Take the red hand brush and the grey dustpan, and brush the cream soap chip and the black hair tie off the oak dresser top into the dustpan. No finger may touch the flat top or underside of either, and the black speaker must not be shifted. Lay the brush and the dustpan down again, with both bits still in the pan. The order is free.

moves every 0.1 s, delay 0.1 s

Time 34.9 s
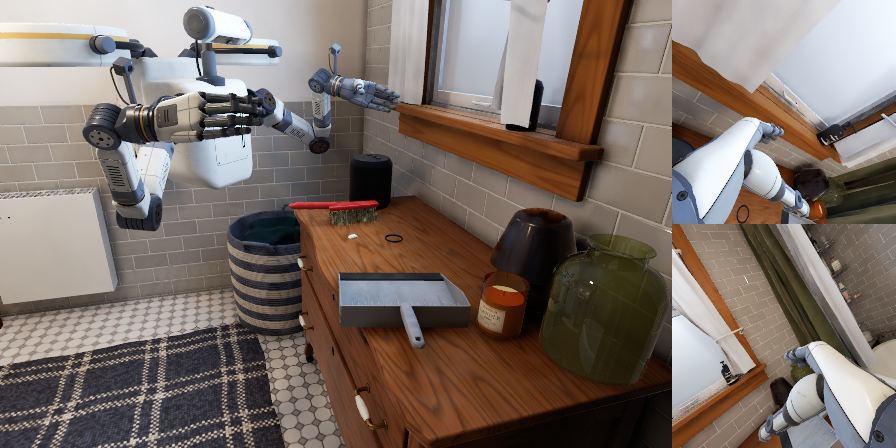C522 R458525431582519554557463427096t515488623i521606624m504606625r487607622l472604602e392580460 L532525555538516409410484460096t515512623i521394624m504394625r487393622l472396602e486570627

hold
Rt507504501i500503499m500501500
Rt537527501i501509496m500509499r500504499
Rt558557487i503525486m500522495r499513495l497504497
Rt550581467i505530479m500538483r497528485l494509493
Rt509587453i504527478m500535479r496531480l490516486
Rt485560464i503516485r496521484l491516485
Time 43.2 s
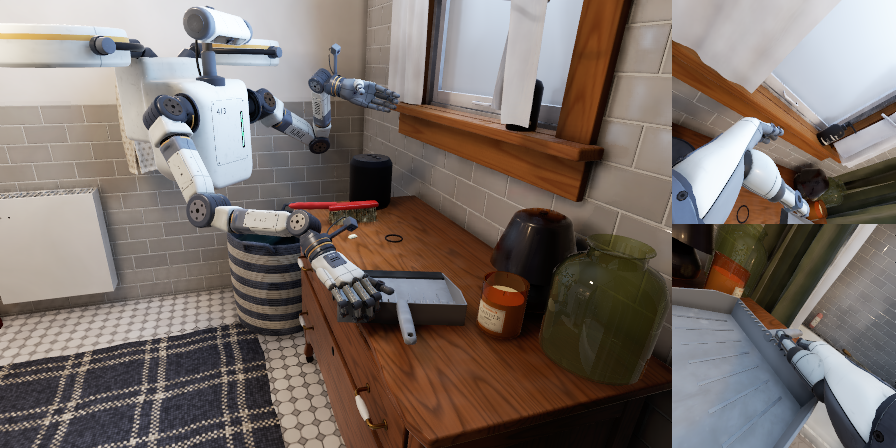C522 R511618419527592472547462420000t564596580i523581605m505585611r486578606l468569592e422588479 L532525555538516409410484460096t515512623i521394624m504394625r487393622l472396602e486570627

R491500521
R492500522e487509505
R492500521i501499499e486506501
R492500522e487507503
R493500522
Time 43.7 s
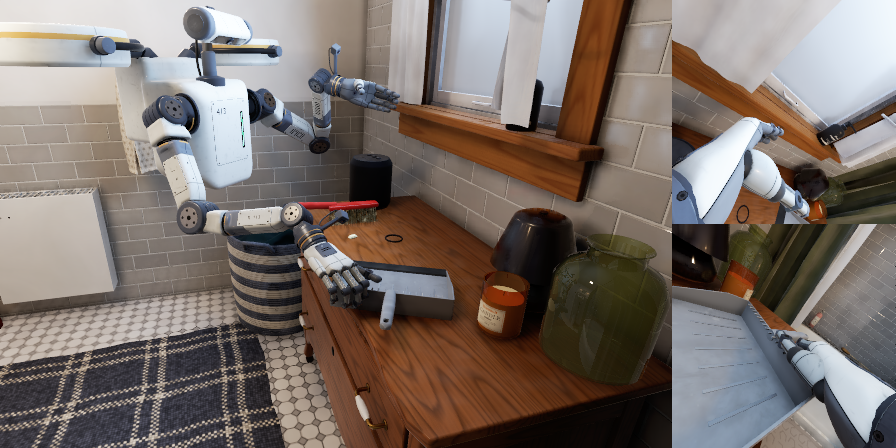C522 R506618431527592472547462420000t564596580i523581605m505585611r486578606l468569592e415593482 L532525555538516409410484460096t515512623i521394624m504394625r487393622l472396602e486570627

R493501522
R493501522
R493500521
R494500519e492503504
R494498515i499499501e493501500
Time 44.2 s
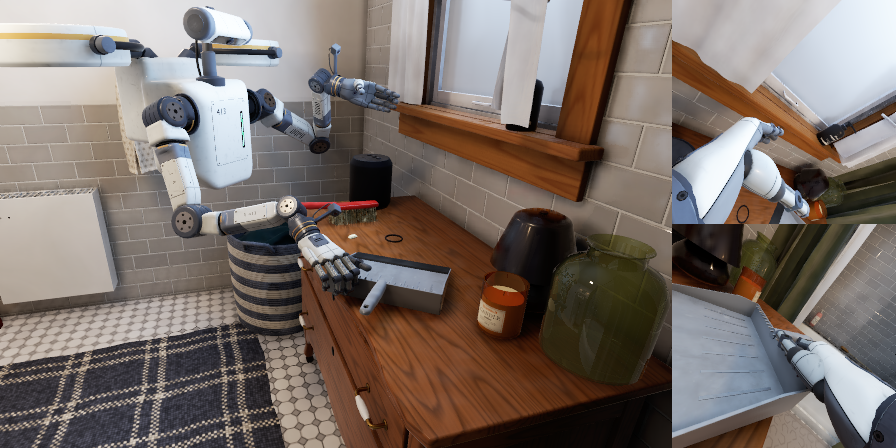C522 R503618443527592473547463420000t564596580i524580604m505585611r486578606l468569592e411596487 L532525555538516409410484460096t515512623i521394624m504394625r487393622l472396602e486570627

R495492504
R496483495500499500500
R499473491500498499500i500501500
R503469490500496499500
R508474485500492498500
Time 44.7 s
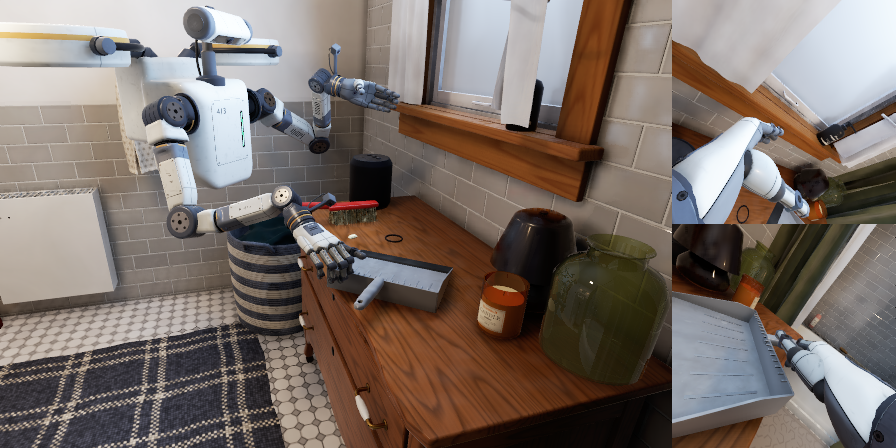C522 R501609443528592473549462421000t564596580i523580605m505585611r486578606l468569592e410594483 L532525555538516409410484460096t515512623i521394624m504394625r487393622l472396602e486570627

R512481479499487497500
R514490475499485497500
R515497475499485497500
R516500475499484496500
R516500476499484496500
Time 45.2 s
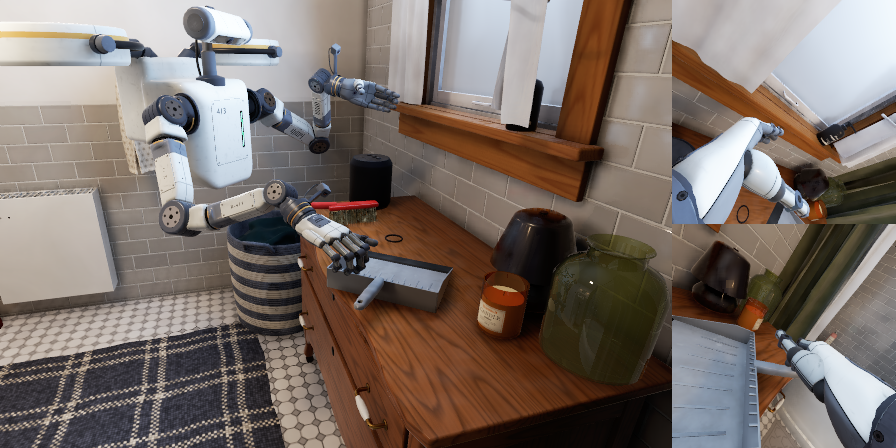C522 R508603432538590480565459436000t564596580i523581605m505585611r486578606l468569592e410587470 L532525555538516409410484460096t515512623i521394624m504394625r487393622l472396602e486570627

R515500476499485496500
R513500479499487496500
R510500483500490497500
R506500488500494498500
R503500494
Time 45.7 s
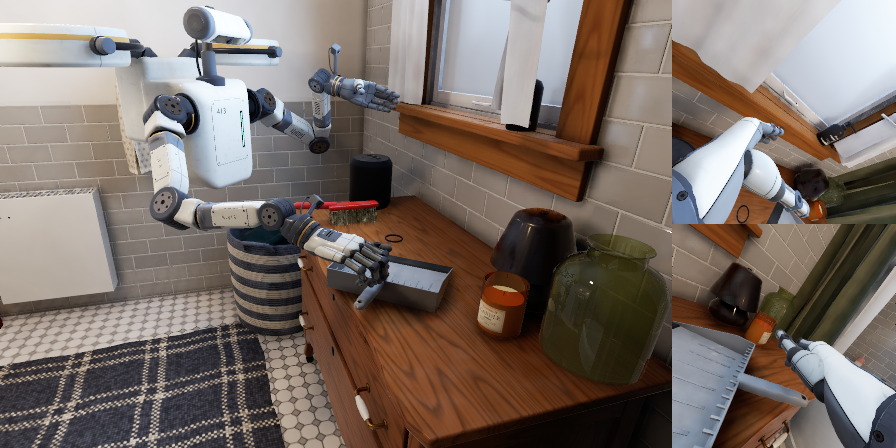C522 R516603421547588489576454454000t564596580i523581605m505585611r486578606l468569592e412577461 L532525555538516409410484460096t515512623i521394624m504394625r487393622l472396602e486570627

hold
hold
R500500500
hold
R501502500500499500500
R507508499500497500500
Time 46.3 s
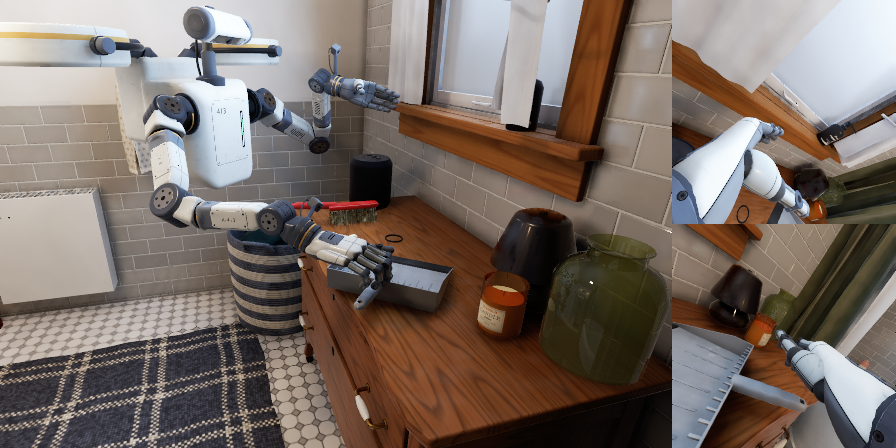C522 R516603420548587490576453455000t564596580i523581605m505585611r486578606l468569592e412576461 L532525555538516409410484460096t515512623i521394624m504394625r487393622l472396602e486570627

R512514497500495500500
R513520497500494500500
R510522496500495499500
R506523497
R502522499499500500500
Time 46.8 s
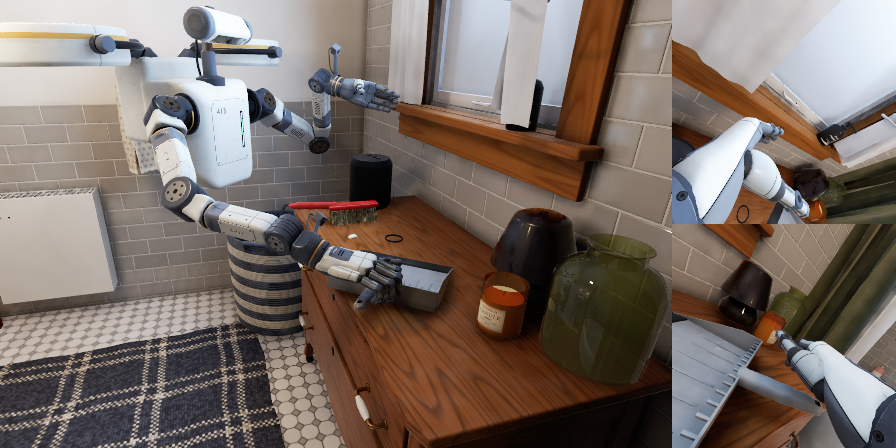C522 R521612419549587495579453461000t564596580i523581605m505585611r486578606l468569592e421573462 L532525555538516409410484460096t515512623i521394624m504394625r487393622l472396602e486570627

R500518500
R500514500
hold
hold
R500500499
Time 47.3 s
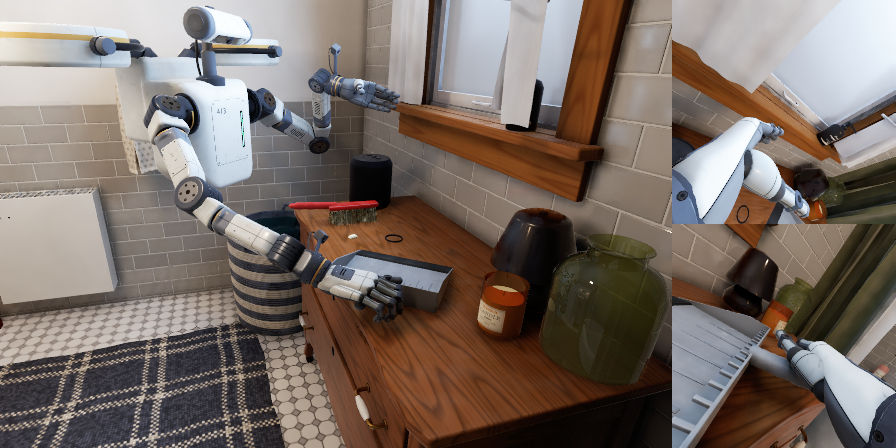C522 R522619419549587494579453462000t564596580i523581605m505585611r486578606l468569592e424574464 L532525555538516409410484460096t515512623i521394624m504394625r487393622l472396602e486570627

hold
hold
Ri500495503m499495503r500495503l498496502
Ri501495503m498495503r499495503
Ri501492499m499493501r499490497l499492497
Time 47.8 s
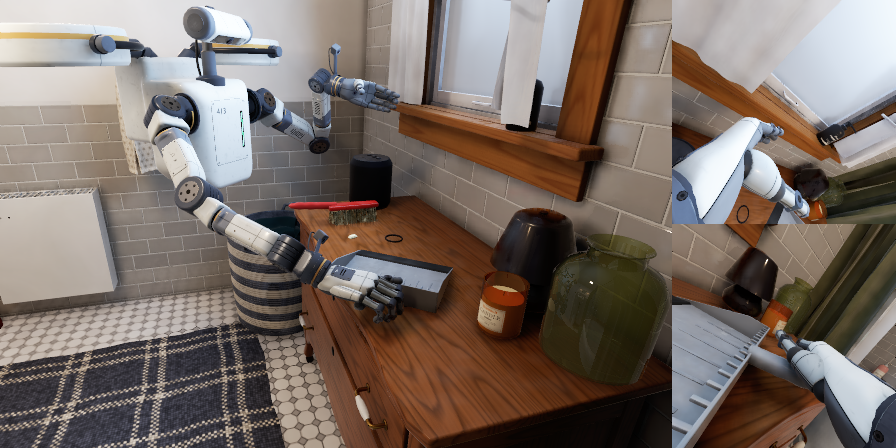C522 R522619419549587494579453462000t564596580i523578607m504582613r486576608l467567593e424573464 L532525555538516409410484460096t515512623i521394624m504394625r487393622l472396602e486570627

Ri501491497m501490496r500490496l500492497
Ri500491496m501490496r501491496l501493496
Ri500491496m501490496r501491495l502493496
Ri499492495m500491495r501492495l502494496
Ri499492495m500491495r501492495l502494496
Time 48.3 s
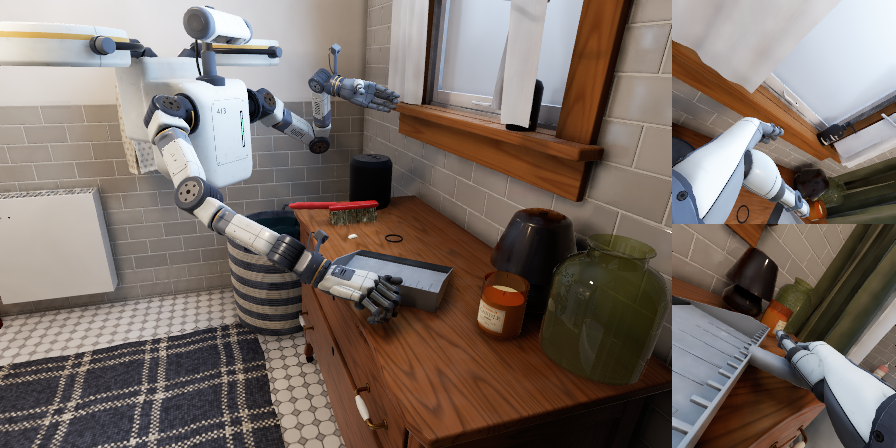C522 R522619419549587494579453462000t564596580i524565602m504568609r487561602l468555587e424573464 L532525555538516409410484460096t515512623i521394624m504394625r487393622l472396602e486570627

Ri499493495m500492494r501493494l502495495
Ri499493494m501492494r501493494l502495495
Ri499494494m501493494r501494494l502495495
Ri499494494m500493493r501494493l502496495
Ri499495494m500494493r501495493l502496494
